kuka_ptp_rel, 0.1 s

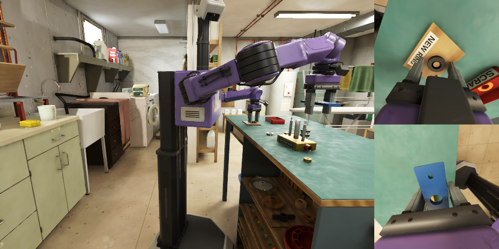R joints 110 45 88 96 -31 -124 -18, 508 -187 209, 0 0 -100, -92 -40 0, 58. L joints 136 119 51 116 28 127 -86, 330 525 24, 0 0 -100, 68 73 0, 62. Torso joints 741. Base. Camera 260 -958 307, -28 93 -22, 96 29 0

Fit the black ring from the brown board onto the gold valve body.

R: GRIP(54.2)
L: PTP_REL {A1 0.02, A2 -0.04, A3 -0.07, A4 -0.05, A5 0.02, A6 -0.01, A7 0.03}
L: GRIP(39.2)
